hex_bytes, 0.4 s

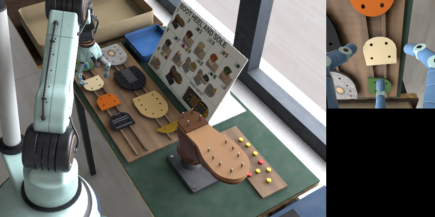R -267 1074 1224, 0 100 1, -100 0 5, 90, tips 0 -53 147, 46 26 147, -45 26 147. Base. Camera 1947, 0 72 70, 100 -1 0

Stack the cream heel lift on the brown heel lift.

7D67EC9CA8018037F15E1800800800800800800800800800800800800
